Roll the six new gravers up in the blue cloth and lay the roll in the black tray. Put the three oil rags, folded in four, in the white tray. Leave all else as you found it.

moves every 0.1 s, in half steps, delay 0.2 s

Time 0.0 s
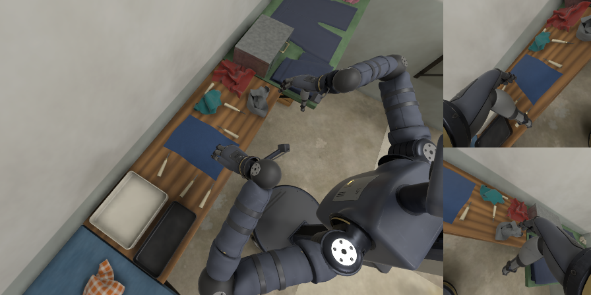C567 R581657367500600500435500576096t515488623i521606624m504606625r487607622l472604602e666629386 L520660300500600500565500424096t515512623i521394624m504394625r487393622l472396602e507647214

hold
B505500505
B516500519
L496502502 B531501536
R491504504 B543502551
R488504503 L490506502 B551503560
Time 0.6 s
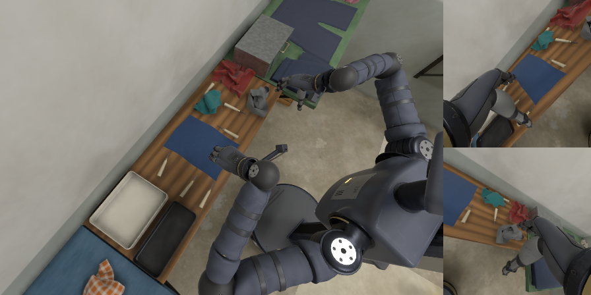C567 R571656368499600500431499572096t515488623i521606624m504606625r487607622l472604602e653629393 L514659297500600500569500428096t515512623i521394624m504394625r487393622l472396602e505646212

B555503563
B553503559
B545502552
B534501539
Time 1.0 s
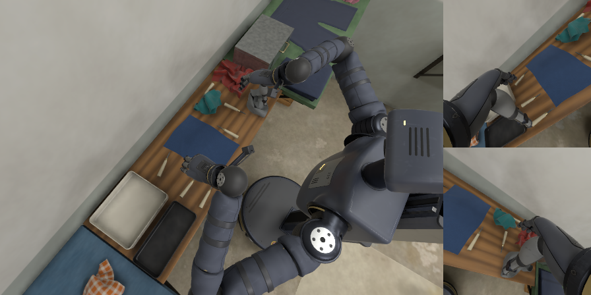C567 R532657370500600500419500558096t515488623i521606624m504606625r487607622l472604602e610629409 L490660289500600500582500442096t515512623i521394624m504394625r487393622l472396602e499647203

L506496498 B519501522
R508496499
R511496500 L509494501
hold
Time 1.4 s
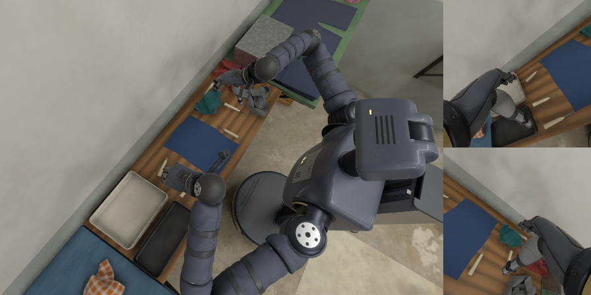C567 R517657368501600500414501551096t515488623i521606624m504606625r487607622l472604602e592629413 L481660284501600500586499449096t515512623i521394624m504394625r487393622l472396602e497647199

hold
hold
hold
hold
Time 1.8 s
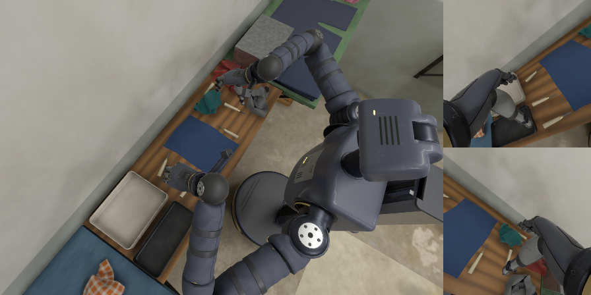C567 R518657368500600500414500552096t515488623i521606624m504606625r487607622l472604602e593629413 L482660285500600500586500449096t515512623i521394624m504394625r487393622l472396602e497647199

hold
hold
hold
R500498500 L500498500
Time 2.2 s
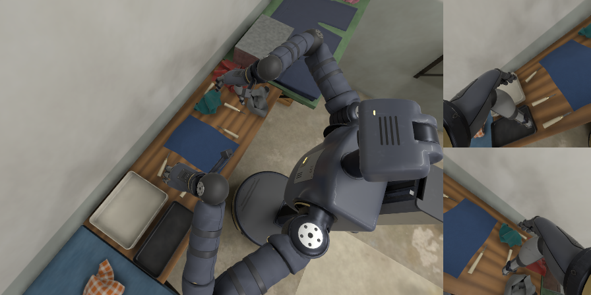C567 R518657368500600500414500552096t515488623i521606624m504606625r487607622l472604602e593629413 L482660285500600500586500449096t515512623i521394624m504394625r487393622l472396602e497646199

R502488499e500488500 L502488499e500488500
R500472500e500474500 L500472500e500472500
R500460500e500464500 L500460500e498464501
R502452499e499458498 L502452499e498460505
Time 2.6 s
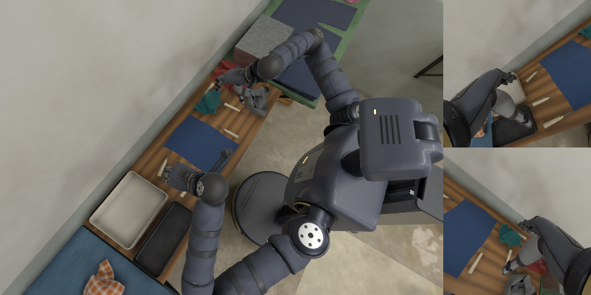C567 R518654368500600500414500552096t515488623i521606624m504606625r487607622l472604602e593626413 L482657285500600500586500449096t515512623i521394624m504394625r487393622l472396602e497643199

R500456500e499460498 L500456500e499460503
R500468500e500468500 L500468500e500468500
R500472500e500470500 L500472500e500470500
R500468500e500468500 L500468500e500468500
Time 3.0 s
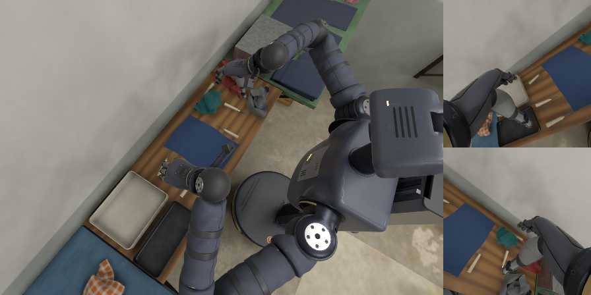C567 R518644368500600500414500552096t515488623i521606624m504606625r487607622l472604602e593618413 L482647285500600500586500449096t515512623i521394624m504394625r487393622l472396602e496635200

R500466500e500468500 L500466500e500468500
R500468500e500468500 L502468499e500468500
R500468500e500468500 L502468499e500468500
R500468500e500468500 L500470500e500468500
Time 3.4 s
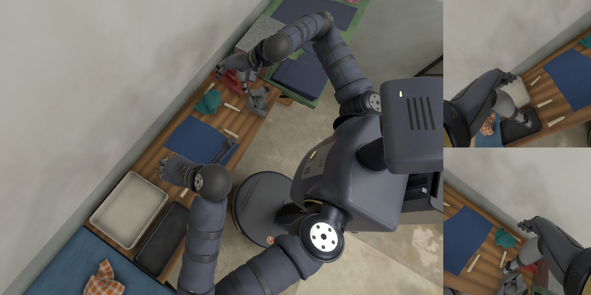C567 R518637368500600500414500552096t515488623i521606624m504606625r487607622l472604602e593611412 L482640285500600500586500449096t515512623i521394624m504394625r487393622l472396602e496628200

R500470500e500470500 L500470500e500470500
R502470499e500470500 L500470500e500470500
R502470499e500470500 L500468500e500468500
R500470500e500470500 L500470500e500470500
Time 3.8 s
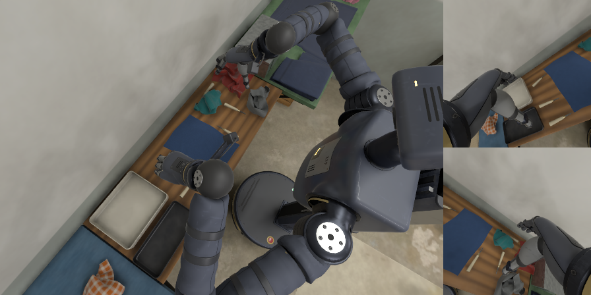C567 R518630368500600500414500552096t515488623i521606624m504606625r487607622l472604602e593604412 L482633285500600500586500449096t515512623i521394624m504394625r487393622l472396602e496621200

R500472500e500472500 L500472500e502472499
R500480500e501474502 L500480500e501474497
R500492500e501484502 Le503482497
hold
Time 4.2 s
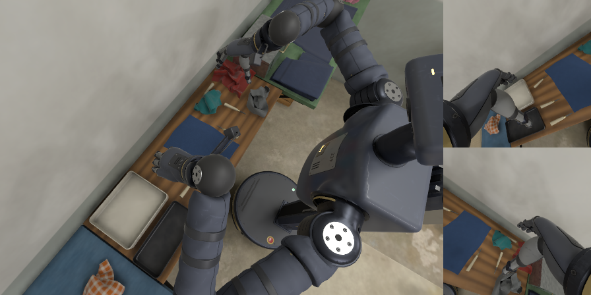C567 R518624368500600500414500552096t515488623i521606624m504606625r487607622l472604602e593597413 L482627285500600500586500449096t515512623i521394624m504394625r487393622l472396602e496615200

L500500500
hold
hold
L500510500t500499500r500503500l500502501
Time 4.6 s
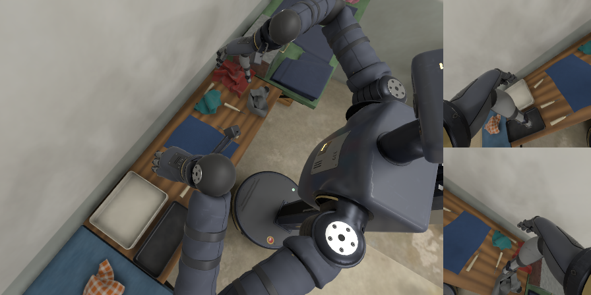C567 R518625368500600500414500552096t515488623i521606624m504606625r487607622l472604602e593597413 L482627285500600500586500449096t515512623i521394624m504394625r487393622l472396602e497614199

L500524500t500495502i500503501m500502500r500505500l500504502
L498536501t500497501m500503500r500503500l500502501
L496542502500502500500t500494501i500504501m500505500r500505500l500501501
L496548502i500505500m500505500
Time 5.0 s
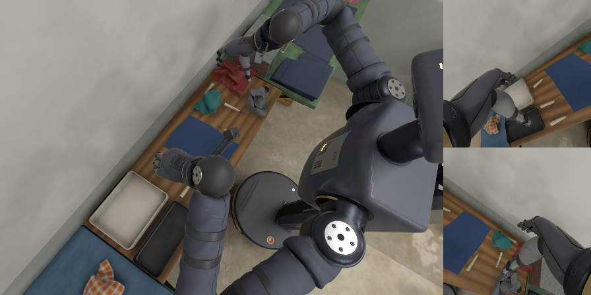C567 R518624368500600500414500552096t515488623i521606624m504606625r487607622l472604602e593597413 L482632285500600500586500449096t515509624i521397625m504395625r488397622l472399604e498616198

L496554502t500496500i500505500m500505500r500505500l500504502
L498560501t500497500i500505500m500505500r500504500l500502501
L496562500500502500500i500501500m500501500r500505500l500506503
L496566500t500493501i500503501m500502500
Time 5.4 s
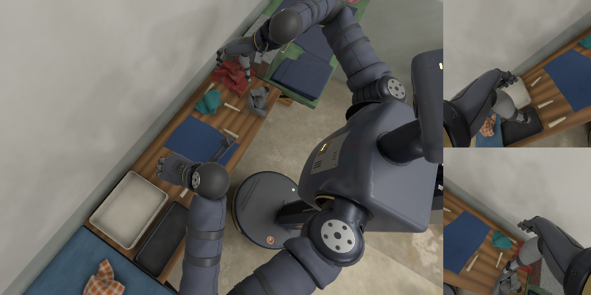C567 R518624368500600500414500552096t515488623i521606624m504606625r487607622l472604602e593597413 L481644285500600500585500448086t515503625i521403625m504402625r488403622l472401605e500620195

L496570502t500496500i500505500m500505500r500505500l500502501
L494572502501502502500i500504500l501503501
L494572502t500499499i500502499m500505500r500505500l501504502
L496572502t500497500i500504500m500505500l500505502
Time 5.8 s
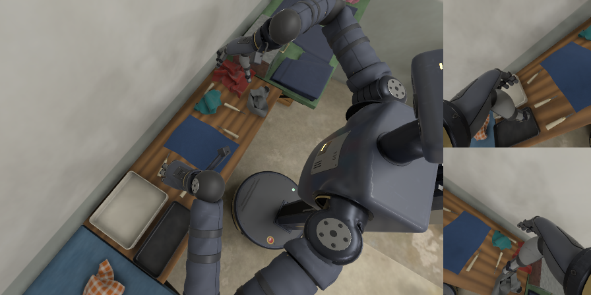C567 R518624368500600500414500552096t515488623i521606624m504606625r487607622l472604602e593597413 L479660285500600500584500447076t515498625i521408626m504406625r488408622l472405607e503624192

L496572502500502500500t500496500m500505500r500505500l500505501
L494570502t500495500i500505500m500505500e505512496
L494568501i500504500m500505500r500505500l500504500
L494564502t500496500i500504500m500505500
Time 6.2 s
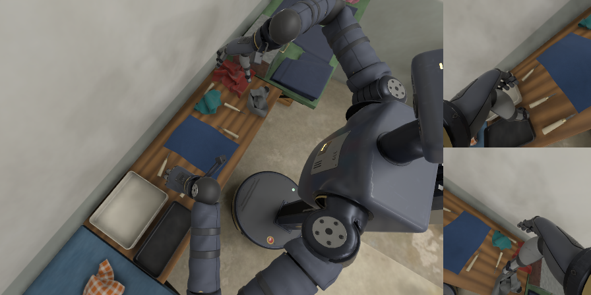C567 R518624368500600500414500552096t515488623i521606624m504606625r487607622l472604602e593597413 L478676286500600499584500445068t515495625i521412626m504412625r488414622l473413609e504628191

L498562501502502499500t500496500i500505500m500505500r500505500l500504500
L497556499t500496500i500505500m500505500
L496550500t500496500i500505500m500505500r500505500l500505500
L496542502t500496500i500505500m500505500
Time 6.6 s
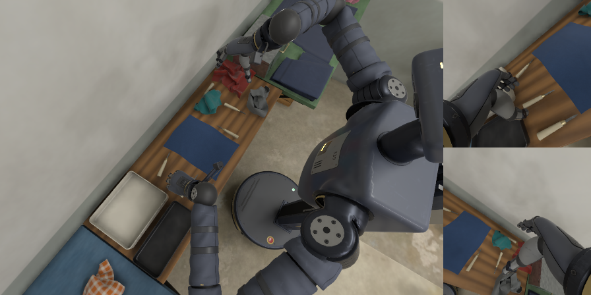C567 R518624368500600500414500552096t515488623i521606624m504606625r487607622l472604602e593597413 L477691286501600500583500445056t515489625i521419625m504419625r488419622l473417609e505632192

L499536503t500496500i500505500m500505500r500505500l500505500
L498528501t499496500i500505500m500504500
L498518501t499496500
L500508500t500496500
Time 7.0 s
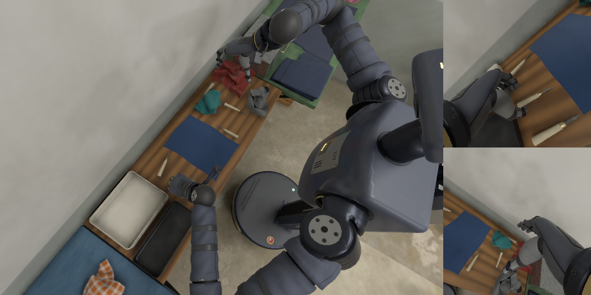C567 R518624368500600500414500552096t515488623i521606624m504606625r487607622l472604602e593597413 L477698286501600500583500445046t515485625i521424626m504424625r488424622l473422609e505636193

Lt500496500i500502500m500501500
Lt500498500i501500500
L500500500500502500500
Li500499500
hold
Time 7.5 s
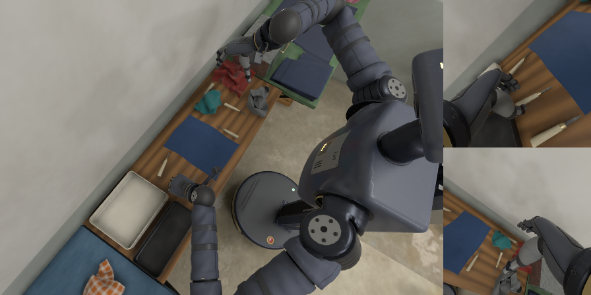C567 R518624368500600500414500552096t515488623i521606624m504606625r487607622l472604602e593597413 L477699286500600500583500445040t515481625i521426626m504426625r488425622l473423609e505636193

L500502500t500499500i500501500r500502500l500501500
L500518500i500501500m500501500
L502536499m499500500r500502500l500502500
L503542501t500494499i500503500m500501500
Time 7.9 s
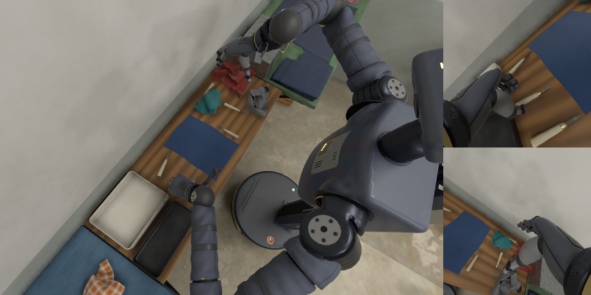C567 R518624368500600500414500552096t515488623i521606624m504606625r487607622l472604602e593597413 L477701286500600500583500444039t515481625i521426626m504426625r488426622l473424609e505637193

L500540500t500499500i500501500
L500522500t500495500i500503500m500502500
L500506500t500501500i500499500m500501500
Lt500501500
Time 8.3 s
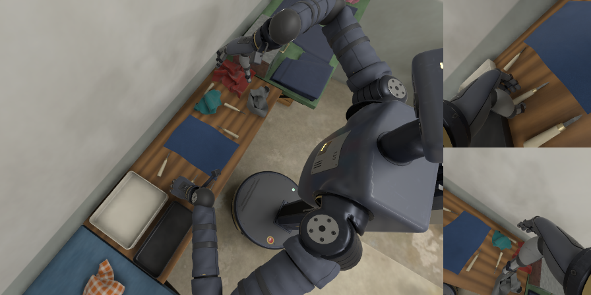C567 R518624368500600500414500552096t515488623i521606624m504606625r487607622l472604602e593597413 L477709286501600500583500444035t515478624i521428625m504427625r488427622l473425609e506640194

Li500499500
L500500500
L500502500
L500504500
L500504500
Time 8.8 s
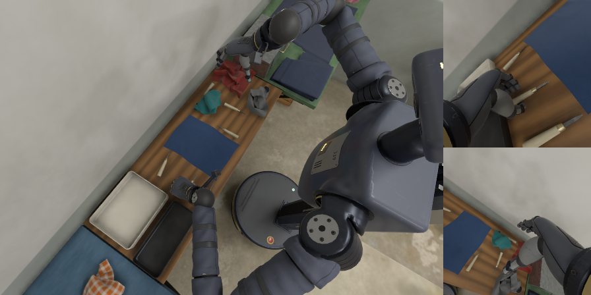C567 R518624368500600500414500552096t515488623i521606624m504606625r487607622l472604602e593597413 L477709286500600500583500444035t515478624i521428626m504428625r488427622l473425609e506640194

L502506499
L502508499
L500508500
L500508500
